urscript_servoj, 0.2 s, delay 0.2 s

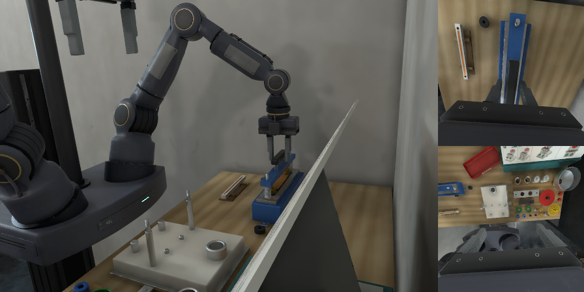R joints -36 5 -8 76 -18 108 23, 360 -182 478, 0 0 -100, 0 -100 0, 110. L joints -7 34 -23 90 -8 54 82, 499 310 149, 0 0 -100, 100 0 0, 38. Torso joints 552. Base. Camera 765 -595 445, -44 86 -26, 90 44 -7
servoj([-0.6217, 0.0928, -0.1405, 1.3180, -0.3120, 1.8845, 0.4062]) # right
rq_move(0) # right
servoj([-0.1227, 0.5891, -0.4097, 1.5713, -0.1444, 0.9497, 1.4328]) # left
rq_move(166) # left
set_torso([0.552])
set_base([0.000, 0.000, 0.0000])

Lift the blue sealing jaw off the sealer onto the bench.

servoj([-0.1218, 0.5893, -0.4096, 1.5696, -0.1441, 0.9520, 1.4318]) # left
rq_move(224) # left
set_base([0.000, 0.000, 0.0002])
